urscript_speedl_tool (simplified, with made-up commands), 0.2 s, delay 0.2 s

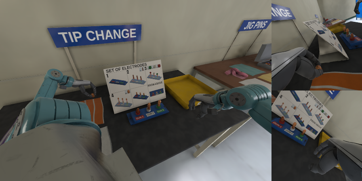R 294 386 310, 0 100 0, -13 0 99, 35, tips 15 22 124, 21 71 125, 4 72 125. L -293 433 492, 32 94 -11, -65 13 -75, 11, tips 16 -34 124, 22 -61 125, 4 -60 125. Base. Head 53 39. Camera 543, 0 63 78, 100 0 0

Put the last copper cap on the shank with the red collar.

right: speedl(in_tool([0.000, 0.000, 0.000, 0.00, 0.00, 0.00]), a=5)
right: rq_move(162)
right: set_thumb([0.000, 0.000, 0.000])
right: set_index([0.000, 0.000, 0.000])
right: set_middle([0.000, 0.000, 0.000])
left: speedl(in_tool([0.175, 0.045, 0.022, -0.17, 0.03, 0.44]), a=5)
left: rq_move(255)
left: set_thumb([0.000, 0.000, 0.000])
left: set_index([0.000, 0.000, 0.000])
left: set_middle([0.000, 0.000, 0.000])
set_base([0.000, 0.000, 0.00])
set_head([0.00, 0.00])
